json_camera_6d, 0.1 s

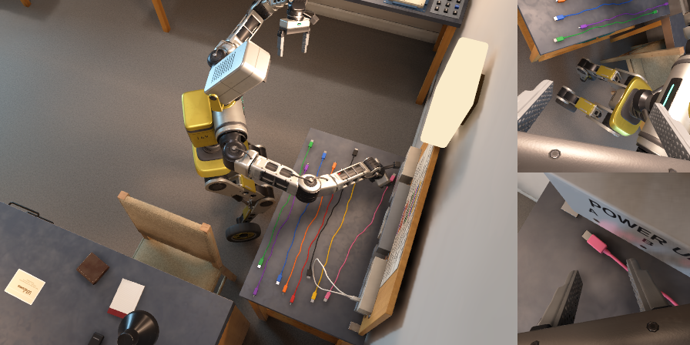R 539 24 1892, 51 21 83, 34 84 -42, 52. L 130 -470 1717, -5 86 51, -80 27 -53, 110. Base. Camera 1823, -8 -43 -90
{"right": {"position": [0.539, 0.024, 1.892], "rotation": [0.790, -0.501, -0.354, 0.341, 0.838, -0.425], "gripper": 0.052}, "left": {"position": [0.130, -0.470, 1.717], "rotation": [0.593, 0.438, -0.676, -0.804, 0.265, -0.533], "gripper": 0.110}, "base": [0.000, 0.000, 0.000]}

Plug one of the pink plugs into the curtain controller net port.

{"right": {"position": [0.550, 0.018, 1.898], "rotation": [0.759, -0.508, -0.406, 0.333, 0.840, -0.429], "gripper": 0.058}, "left": {"position": [0.130, -0.470, 1.717], "rotation": [0.593, 0.438, -0.676, -0.804, 0.265, -0.533], "gripper": 0.110}, "base": [0.000, 0.000, 0.000]}
